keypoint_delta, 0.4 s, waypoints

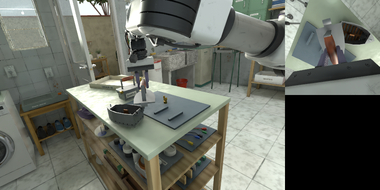R -19 196 635, 1 100 0, -100 1 3, 25. Base. Camera 365, -4 35 93, 99 11 0

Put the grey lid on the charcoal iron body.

R456499500473500511528500490
